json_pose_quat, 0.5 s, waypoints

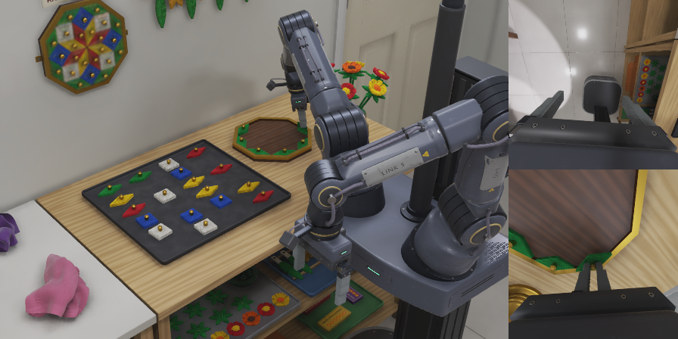R -207 -657 51, -13 11 -99, -66 -75 0, 11. L 422 140 280, 0 0 -100, 0 -100 0, 110. Base. Camera 1109 868 1189, -49 -67 -55, -81 59 0
{"right": {"position": [-0.207, -0.657, 0.051], "rotation": [0.031, -0.933, 0.349, 0.081], "gripper": 0.011}, "left": {"position": [0.422, 0.140, 0.280], "rotation": [0.001, -1.000, 0.000, 0.001], "gripper": 0.110}, "base": [0.000, 0.000, 0.000]}

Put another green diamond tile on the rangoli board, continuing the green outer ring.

{"right": {"position": [-0.209, -0.656, 0.037], "rotation": [0.030, -0.935, 0.345, 0.081], "gripper": 0.008}, "left": {"rotation": [0.000, -1.000, 0.000, 0.001]}, "base": [0.000, 0.000, 0.001]}
